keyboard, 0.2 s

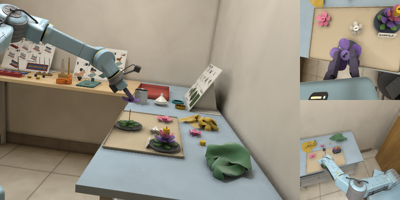R -50 243 1007, 65 75 15, 22 1 -97, 24. Base. Camera 389, 3 24 97, 99 -12 0

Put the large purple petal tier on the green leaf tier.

> a1 f4 w4 e8 x6
